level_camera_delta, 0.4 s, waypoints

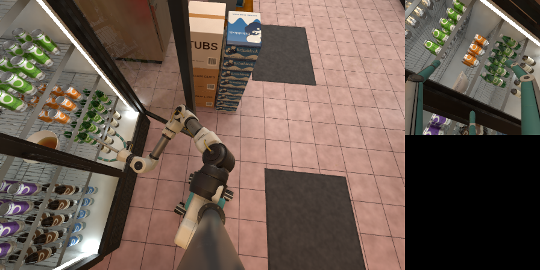R -581 867 280, -88 8 46, 7 100 -4, 175, tips 0 -96 200, 83 48 200, -83 48 200. Base. Head -66 69. Camera 942, 0 93 36, 100 0 0

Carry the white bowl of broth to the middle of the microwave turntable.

R501499499t500500500i500500500m500500500 B591496494
